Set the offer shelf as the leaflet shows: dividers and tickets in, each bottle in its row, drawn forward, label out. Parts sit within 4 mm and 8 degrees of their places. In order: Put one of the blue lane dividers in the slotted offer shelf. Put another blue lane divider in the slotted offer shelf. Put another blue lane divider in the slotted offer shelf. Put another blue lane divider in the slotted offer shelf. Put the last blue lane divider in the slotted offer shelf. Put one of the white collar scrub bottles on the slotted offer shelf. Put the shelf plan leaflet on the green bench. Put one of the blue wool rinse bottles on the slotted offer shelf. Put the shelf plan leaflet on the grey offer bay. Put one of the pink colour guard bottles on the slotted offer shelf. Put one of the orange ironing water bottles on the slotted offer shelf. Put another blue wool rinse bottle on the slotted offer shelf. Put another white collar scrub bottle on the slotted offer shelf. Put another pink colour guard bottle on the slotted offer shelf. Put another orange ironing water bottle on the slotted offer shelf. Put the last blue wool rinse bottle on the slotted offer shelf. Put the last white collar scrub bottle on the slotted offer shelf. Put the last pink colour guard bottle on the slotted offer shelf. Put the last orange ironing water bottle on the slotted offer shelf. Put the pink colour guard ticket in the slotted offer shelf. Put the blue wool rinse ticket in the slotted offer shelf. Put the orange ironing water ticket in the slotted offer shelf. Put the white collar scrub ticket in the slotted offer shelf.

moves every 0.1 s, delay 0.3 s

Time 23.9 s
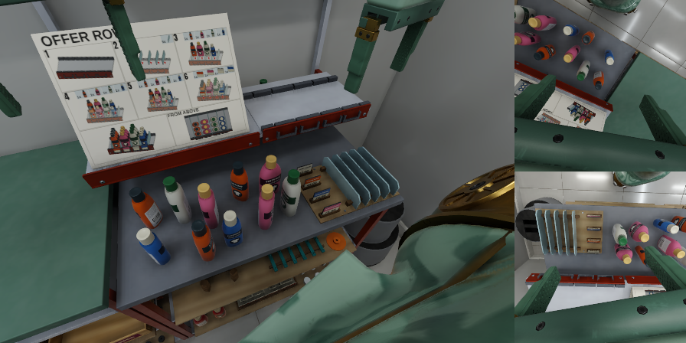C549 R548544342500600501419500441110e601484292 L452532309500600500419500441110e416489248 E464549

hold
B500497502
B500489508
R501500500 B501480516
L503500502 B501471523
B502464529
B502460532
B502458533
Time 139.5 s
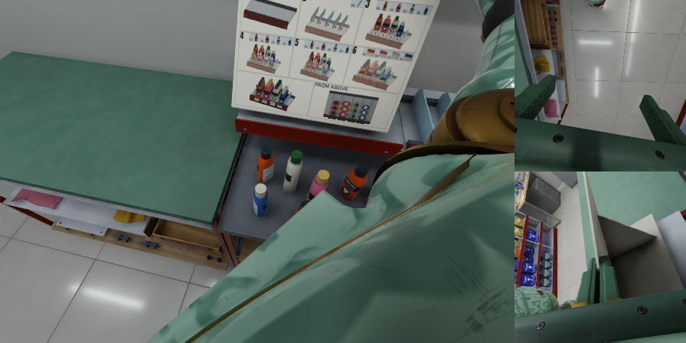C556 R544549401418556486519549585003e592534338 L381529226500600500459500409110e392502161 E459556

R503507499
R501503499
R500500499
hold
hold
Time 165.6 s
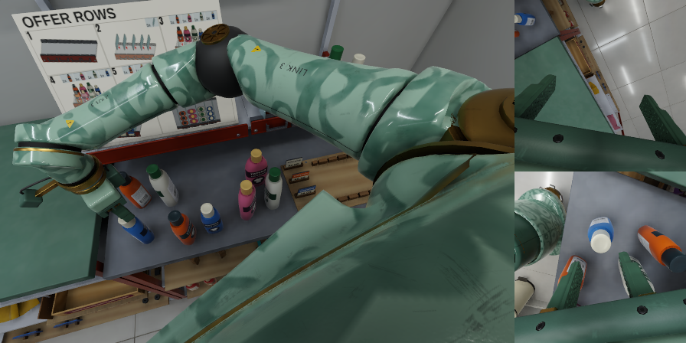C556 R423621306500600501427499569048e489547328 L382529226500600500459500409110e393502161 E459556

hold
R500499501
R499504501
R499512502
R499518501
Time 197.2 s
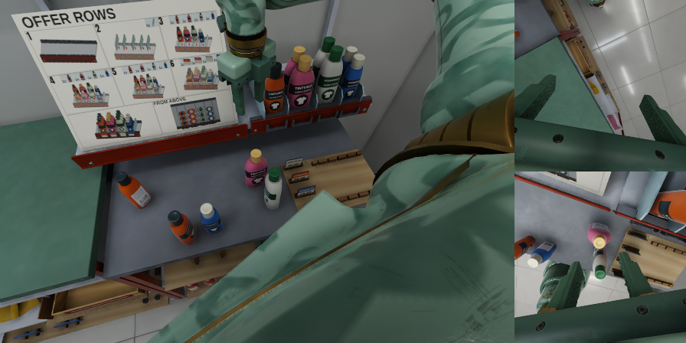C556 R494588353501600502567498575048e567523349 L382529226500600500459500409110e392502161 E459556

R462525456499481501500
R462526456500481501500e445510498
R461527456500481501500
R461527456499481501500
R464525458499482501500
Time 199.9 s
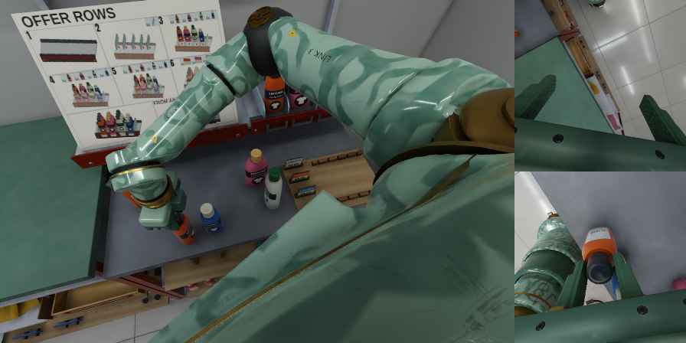C556 R451631305499600502499498600029e506545342 L382529226500600500459500409110e393501161 E459556

R502473507500502501500
R506466518500506501500
R512463531500510501500
R517463541501514501500
R523462545500516501500
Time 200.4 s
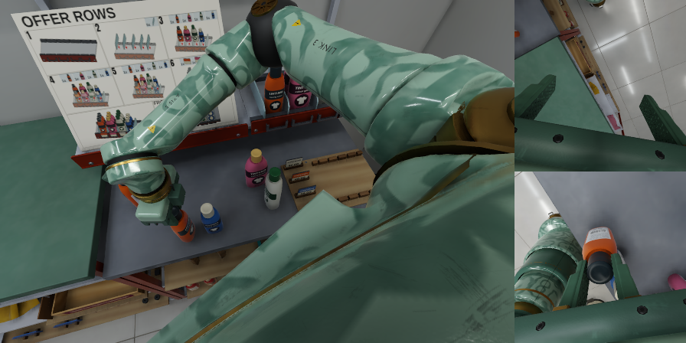C556 R452622308499600502502498600029e511539345 L382529226500600500459500409110e393501161 E459556

R527461544500517500500
R529461543500517499500
R529460543500518499500
R529462543500518499500
R529462544500517499500
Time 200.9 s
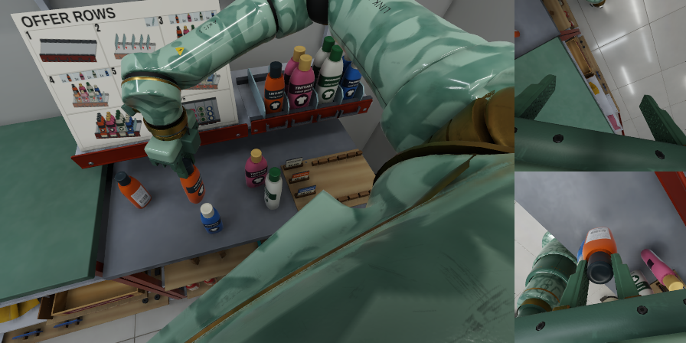C556 R464602330498600502530498596029e534526352 L382529226500600500459500409110e392502161 E459556

R529462544500517499500
R529462543500518500500
R529462542500518500500
R530461543500518500500
R528464547501517500500e517485493
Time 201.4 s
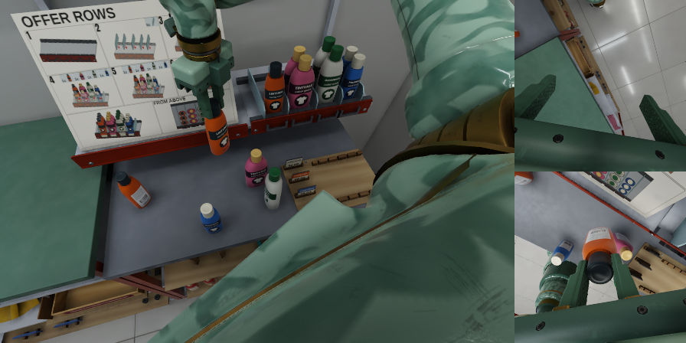C556 R480581353499600502559499581029e554518351 L382529226500600500459500409110e392502161 E459556

R524470552502518501500
R523479553502519501500
R524491550502518501500
R526501540501517500500
R529511527499516498500
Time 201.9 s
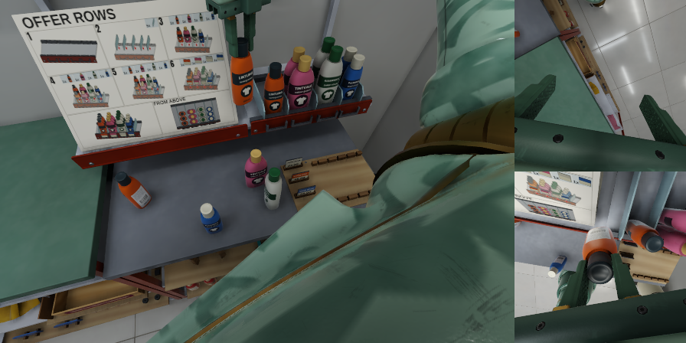C556 R494563379498600503582500557029e562513348 L381529226500600500460500409110e392502161 E459556

R526516517498513497500
R516519508499508498500
R507514503
R502506500
hold
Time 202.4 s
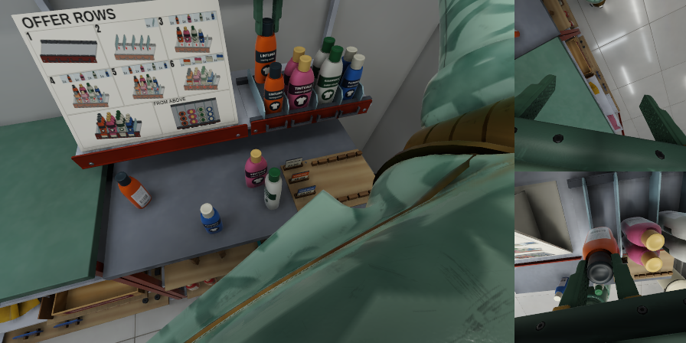C556 R508567395500600501595499531029e564516348 L381529226500600500459500409110e392502161 E459556

hold
hold
R501507498499501500500
R502516496
R502523496
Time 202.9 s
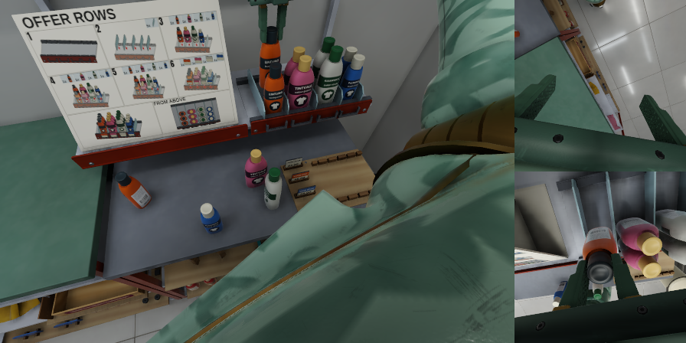C556 R509570395501600502595499530029e565517349 L381529226500600500459500409110e392502161 E459556

R501525497
R500522498
R500516499
R500510499
R501507499
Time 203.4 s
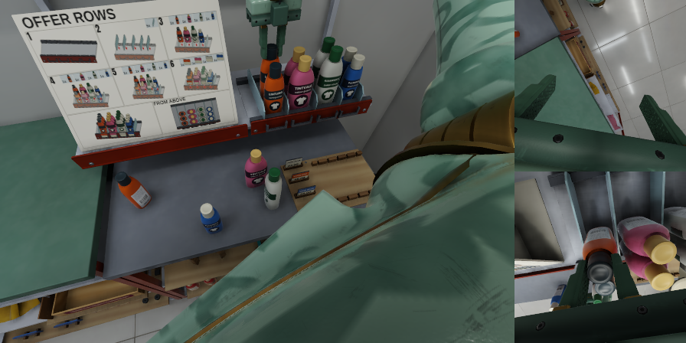C556 R509581394501600501595499530029e566521349 L381529226500600500459500409110e392502161 E459556

R501504499
hold
hold
R500500500
R500500500499500500513
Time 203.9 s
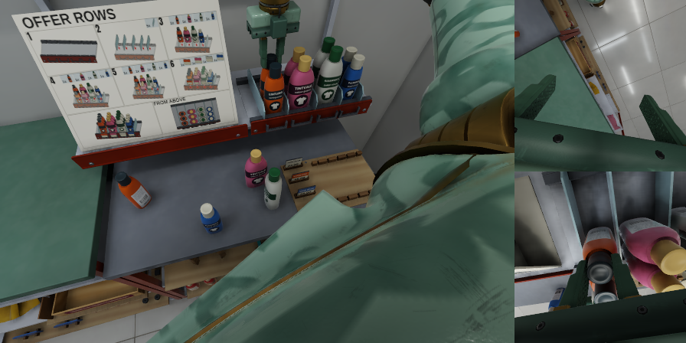C556 R509586394501600501595499530029e567524349 L381529226500600500459500409110e392502161 E459556

hold
hold
hold
R501498500
R501488500501500500500
R500477499
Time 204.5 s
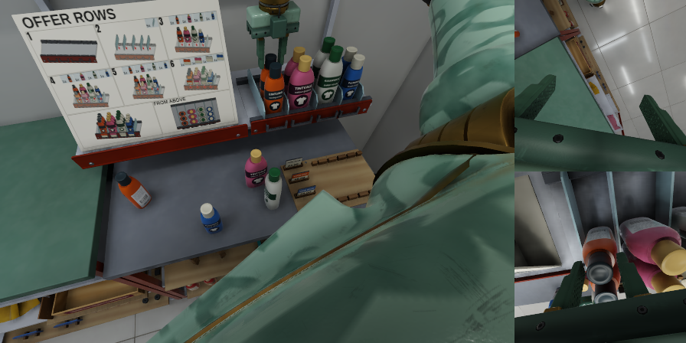C556 R509586394501600500595499530042e566524350 L381529226500600500459500409110e392502161 E459556

R498473496
R496476492
R491486481
R485497470500501500506
R480507459499502499500
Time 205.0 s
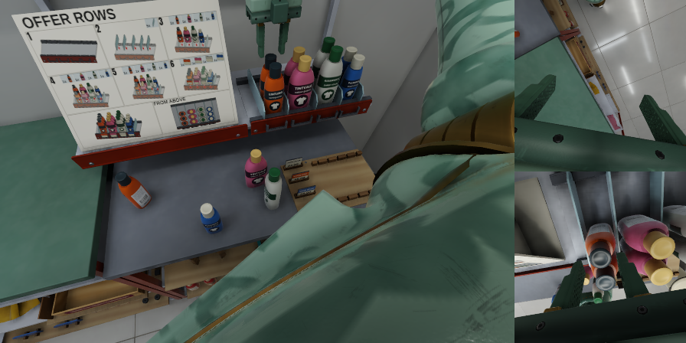C556 R509575392501600501595499530042e567520349 L381529226500600500459500409110e392502161 E459556

R477515451499502499500e497501501
R476523448
R476528449500501501500
R476532450499501501500
R477534450
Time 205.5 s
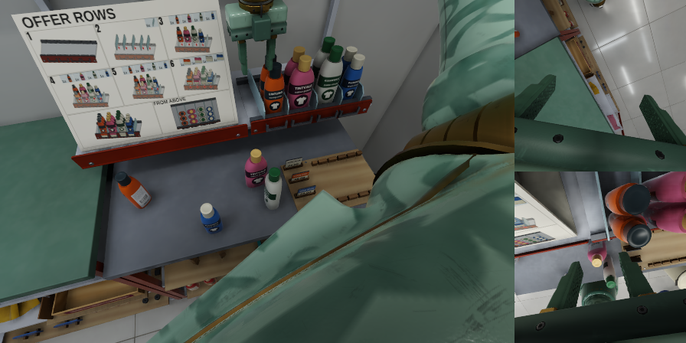C556 R499579373502600502596498527048e567520349 L382529226500600500459500409110e392502161 E459556

R477534451
R476534450
R477533451500501501500
R477534451
R477534452
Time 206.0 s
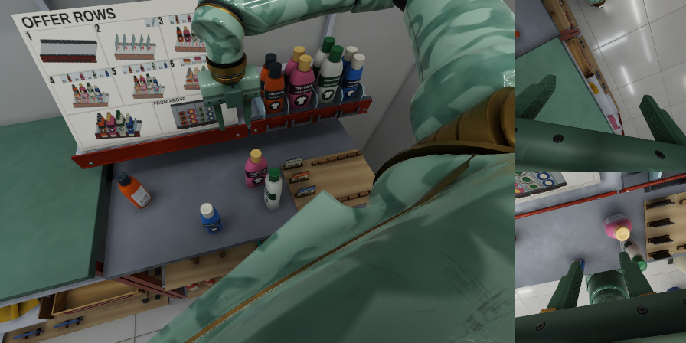C556 R486597346501600501596499527048e558526352 L382529226500600500459500409110e392502161 E459556

R477535452
R479533456e457522494
R483530463
R489525476
R495520487
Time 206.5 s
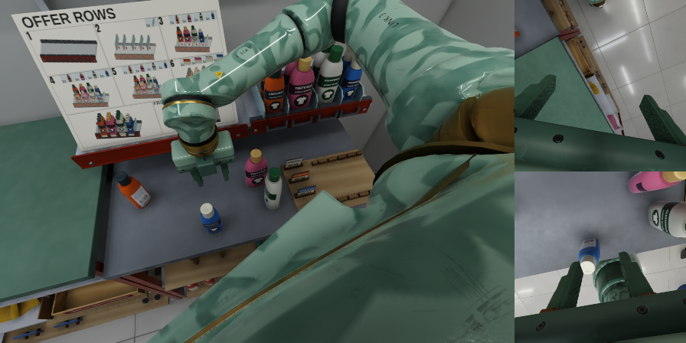C556 R473615320500600502597499526048e536538353 L382529226500600500459500409110e392502161 E459556

R499511495
hold
R500500500
R500500500
R500502500
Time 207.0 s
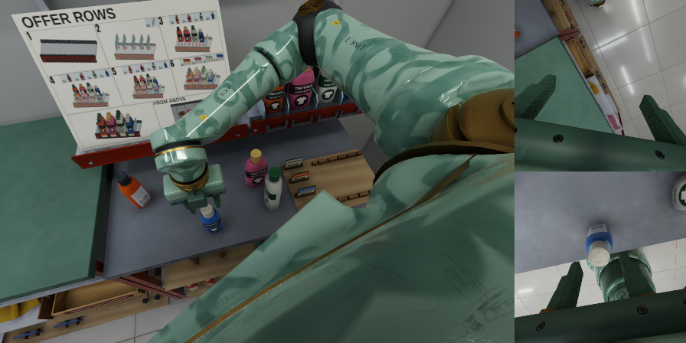C556 R469626311500600501597500526048e525546350 L382529226500600500459500409110e392502161 E459556

R500508501
R499516501
R499519501
R500518500
R501511500
hold
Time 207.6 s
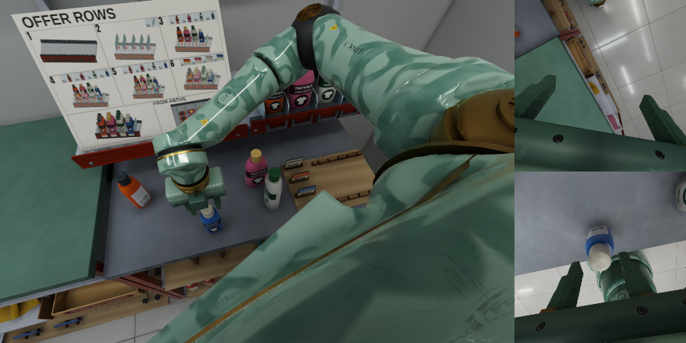C556 R469629311500600501597500526048e525548349 L382529226500600500459500409110e392502161 E459556

hold
hold
R500499500500500500460
R500500500500500500460
R500500500500500500463
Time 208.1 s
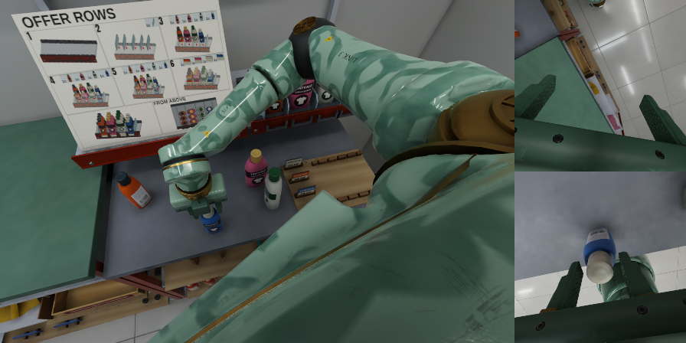C556 R469635311500600501597500526048e524552349 L382529226500600500459500409110e392502161 E459556

hold
R500494500
R501483500
R503471506
R507462515
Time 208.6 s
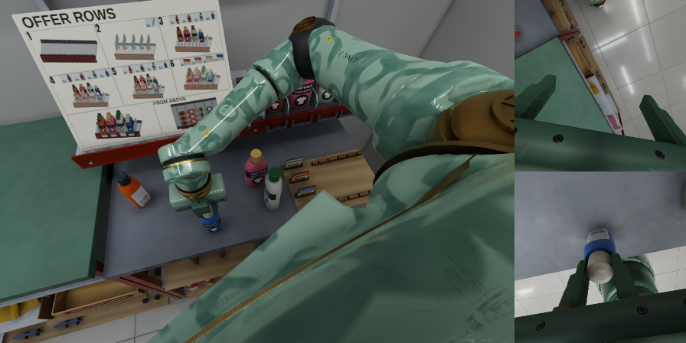C556 R469634311500600501597500526029e524552348 L382529226500600500459500409110e392502161 E459556

R512456524
R517455533
R519454539500500501500
R520454539
R519454539501500501500e537470498
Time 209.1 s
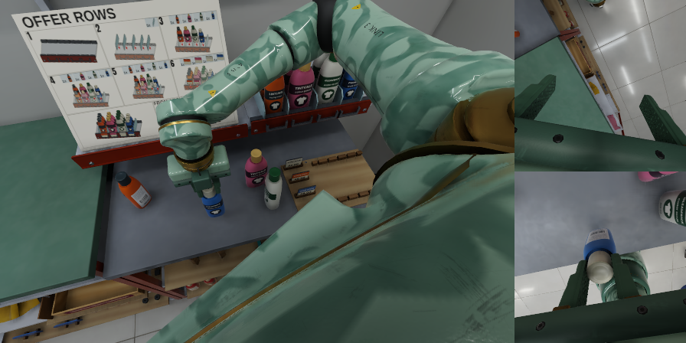C556 R473616319500600501597500526029e532541352 L382529226500600500459500409110e392502161 E459556

R518454539
R518454539501500501500
R519455540501500502500
R519454541502500503500
R519455541502499503500
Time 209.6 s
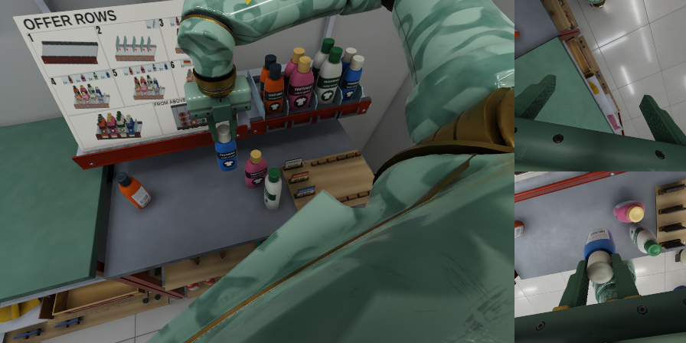C556 R483592341498600502597502526029e553526352 L381530227500600500460500409110e392502161 E459556

R519454542502499503500
R518454541503500504500
R519455542504500505500
R522458544504500504500
R526465546504501503500
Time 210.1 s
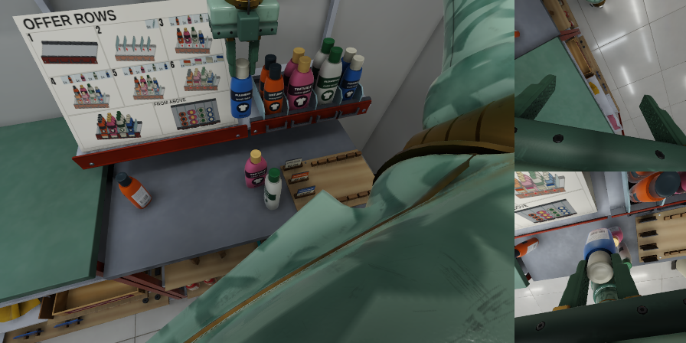C556 R494565365491599505596507527029e570517347 L381530227500600500460500409110e392502161 E459556

R530475549504501502500
R535487550504500501500
R540497550504500499500
R544505546503501498500
R547512543501502496500
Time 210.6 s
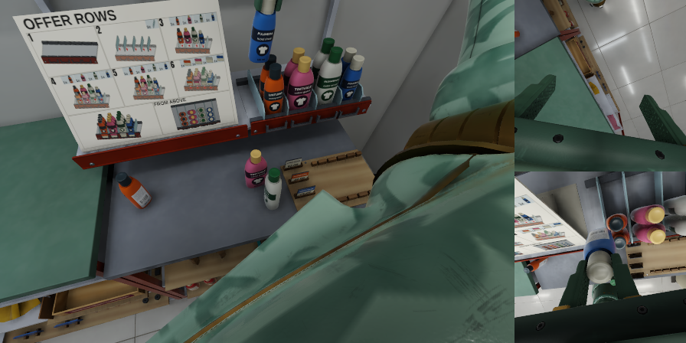C556 R507549388486598511596511527029e574514345 L381530227500600500460500409110e392502161 E459556

R550517538500502495500
R552520533499501494500
R555523527497501494500
R556524521495501494500
R552526514495501495500
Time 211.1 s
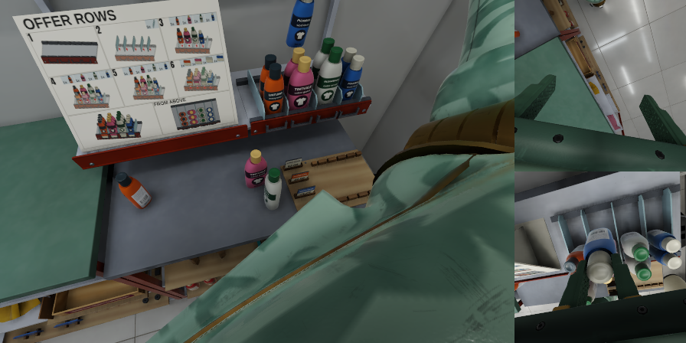C556 R532555411492599512597505526029e576516345 L381530227500600500459500409110e392502161 E459556

R546528509495501496500
R535527505496501497500
R520522502498500498500
R508514501
R503505500500500499500
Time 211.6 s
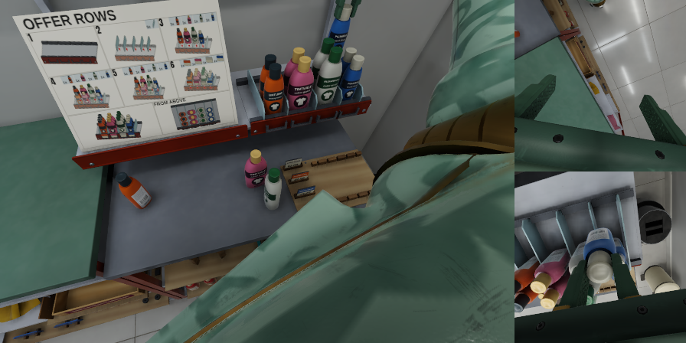C556 R560570419500600501597500524029e572522347 L381530227500600500459500409110e392502161 E459556

hold
R500499499
hold
hold
R500507498
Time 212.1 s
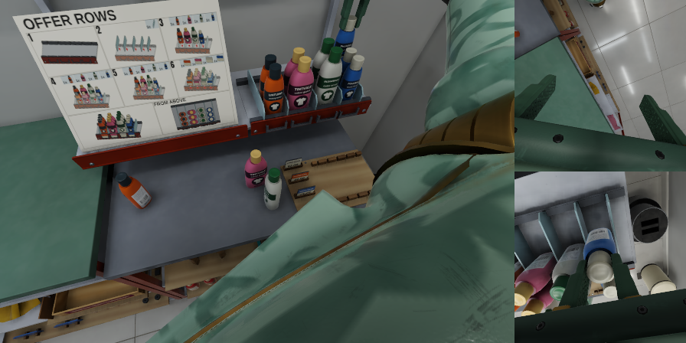C556 R563574420502600501597498524029e573524347 L381530227500600500460500409110e392502161 E459556

R501516496
R501523496500500501500
R501526497
R501522498
R500515499
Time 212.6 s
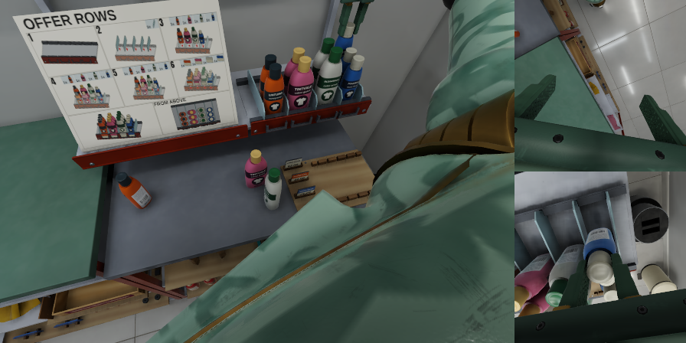C556 R563581419501600501597499524029e575526347 L381530227500600500459500409110e392502161 E459556

R500510499
R501508499
R501504499
hold
hold
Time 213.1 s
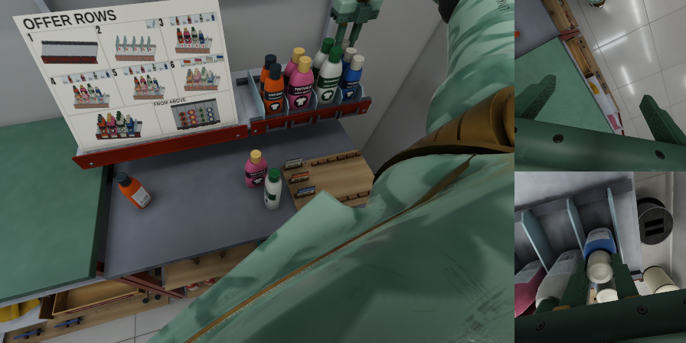C556 R563589418501600501597499524029e577530346 L381530227500600500459500409110e392502161 E459556

hold
R500500500500500500500
hold
hold
hold
R500499500
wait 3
R500500499500500500513
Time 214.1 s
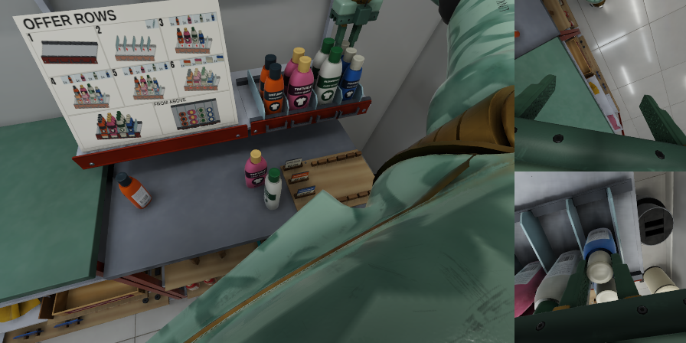C556 R563590418501600501597499524029e577530346 L381530227500600500459500409110e392502161 E459556

hold
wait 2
R500497500
R500486500
R500475499
R498469495500502500500
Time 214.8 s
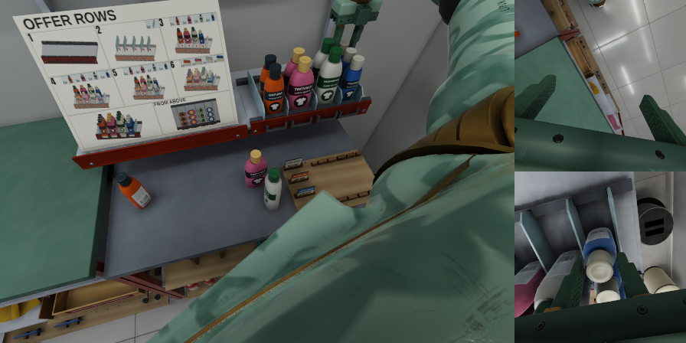C556 R563590418501600501597499524042e577530346 L381530227500600500459500409110e392502161 E459556

R494469487500506500500
R486473473499513500500
R479479459499519501506
R474489449499523501500
R471500444499526500500
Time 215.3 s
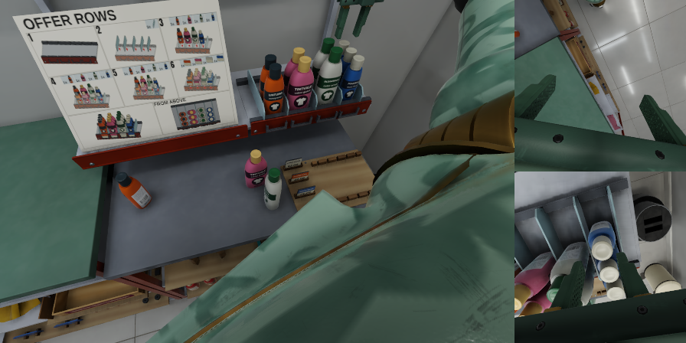C556 R561576414501600502598499517042e583525343 L381530227500600500460500409110e392502161 E459556

R471511444498527500500
R471519445498527500500
R471526448498527500500
R470531450498528501500
R469534451499528501500
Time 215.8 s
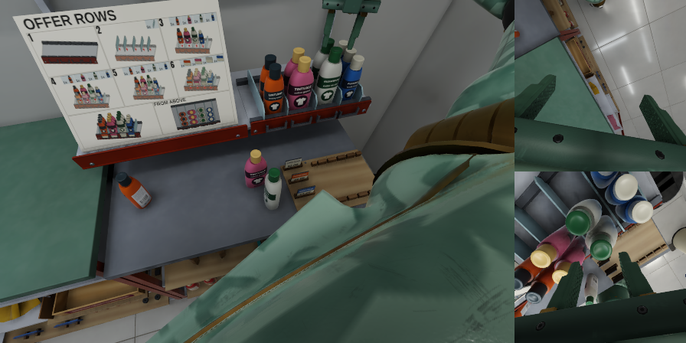C556 R547574389500600502597500477048e595531335 L381530227500600500460500409110e392502161 E459556

R469535452499528501500
R470535453498527501500
R469537453498527501500
R469537453499528501500e478496518
R471536454499527500500e471496521
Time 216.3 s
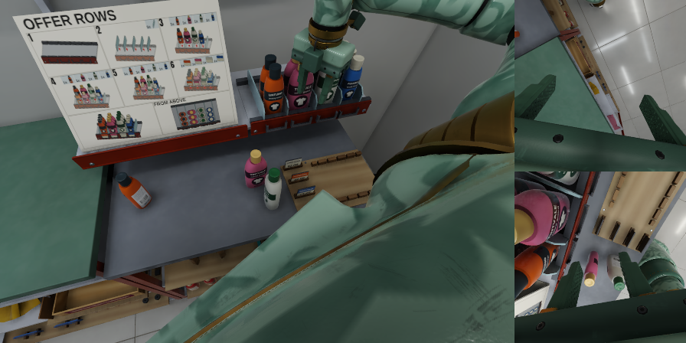C556 R531590363500600502573501432048e597534333 L381530227500600500460500409110e392502161 E459556

R474534458499524500500
R478532465499520501500
R486526478499512501500
R494521488499506501500e489513505
R498512495
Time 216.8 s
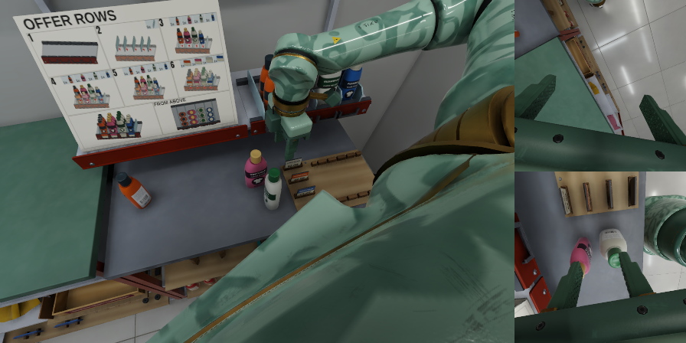C556 R515610339501600502532501405048e584533343 L381530227500600500459500409110e392502161 E459556

hold
hold
R500501500
R500509500
R499517500
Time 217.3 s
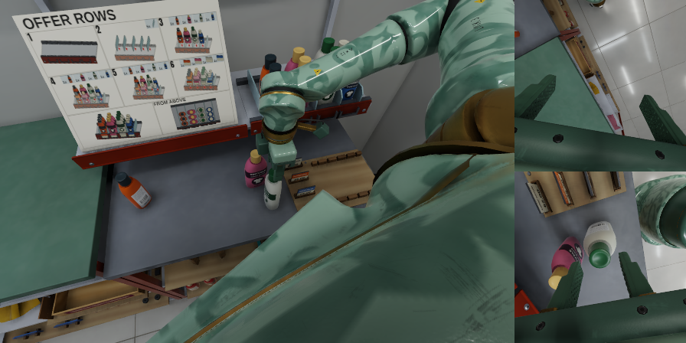C556 R511618333500600501521501402048e578537346 L381530227500600500459500409110e392502161 E459556

R499520500
R500518500
R500511500
hold
hold
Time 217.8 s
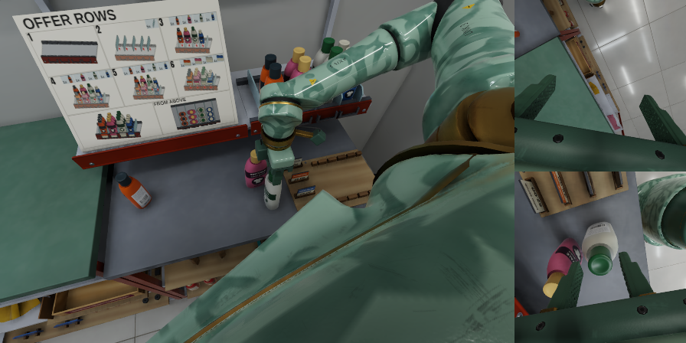C556 R511626333500600500521501402048e575541347 L381530227500600500459500409110e392502161 E459556

hold
R500499500500501500460
R500499500500501500460
R501500499500500500469
hold
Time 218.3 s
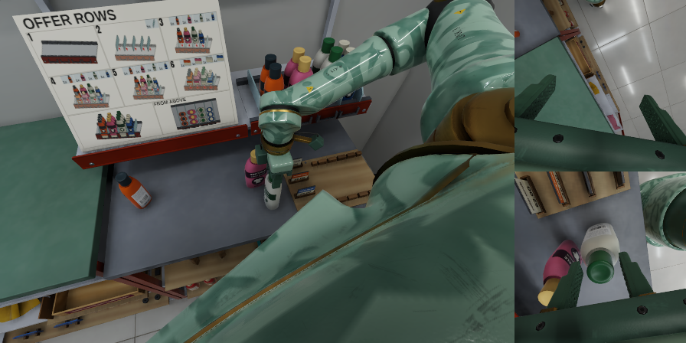C556 R510628333500600501521501402046e575541347 L381530227500600500459500409110e392502161 E459556

R500494500
R500484500500499500500
R501471503499497500500
R503460508499494499500
R504451515499489499500
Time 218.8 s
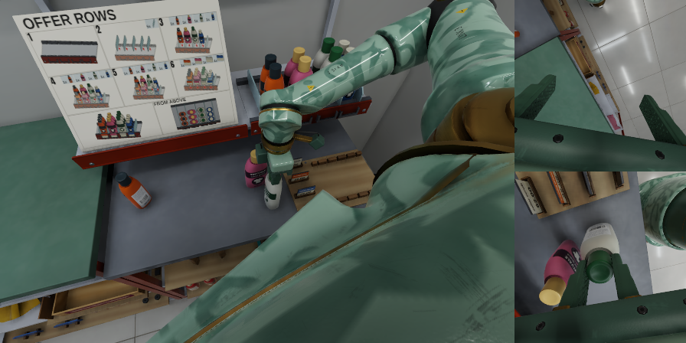C556 R511624333500600501521501402029e576540347 L381530227500600500459500409110e392502161 E459556

R504446522499485499500e515480493
R502446527499482500500e510481495
R498446531499481501500e504483496
R493448534500481503500e498484499
R487450536501481504500e493482502
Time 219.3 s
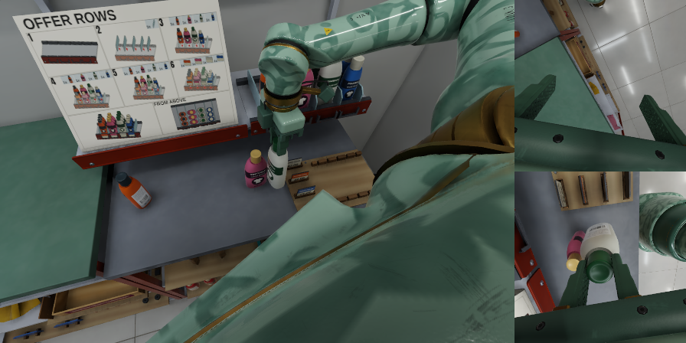C556 R512602341501600498539498408029e582533344 L381530227500600500460500409110e392502161 E459556

R484452537501481505500e487481504
R482452538502481506500e486481504
R483453539503481507500e484482504
R485454541503481507500e483480503
R488459544504482506500
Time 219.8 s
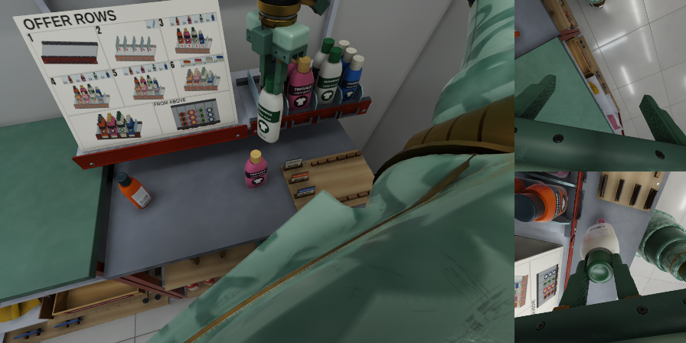C556 R507574360496600497569500427029e580523344 L381530227500600500459500409110e392502161 E459556

R490465550506482506500
R495475553507481505500
R501486554508481503500
R511497549508482501500
R523504540506484499500
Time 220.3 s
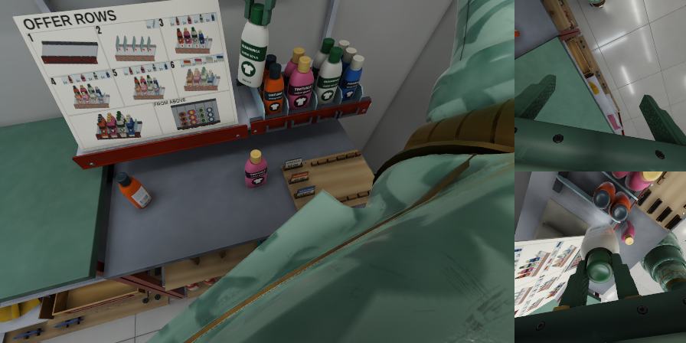C556 R500551387485599500591514460029e567512347 L381530227500600500459500409110e392502161 E459556

R537509533504484496500
R550513526503483493500
R558515522502483492500
R560515519500483492500
R557516517499484492500
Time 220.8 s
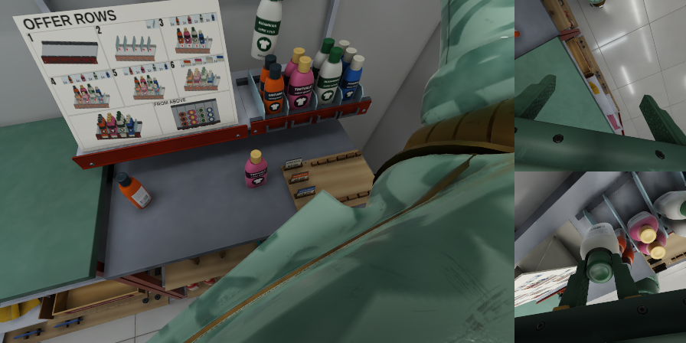C556 R515554408489599504599512493029e563512348 L381530227500600500459500409110e392502161 E459556

R548517514500487493500
R536518510500490495500
R521518506500494497500
R510513502
R503505500
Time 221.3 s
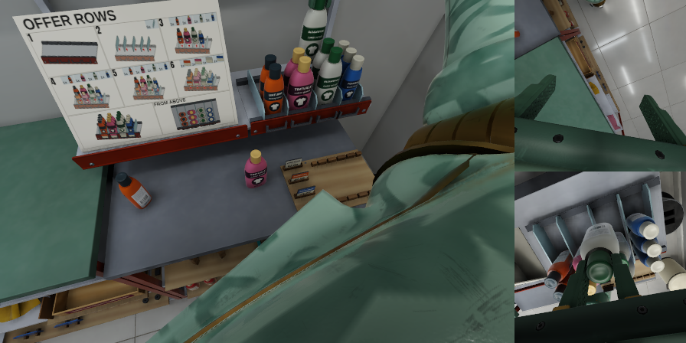C556 R541561416499600502598500518029e566515348 L381530227500600500459500409110e392502161 E459556

hold
hold
R501507497499500500500
R501515496499501500500
R501523496
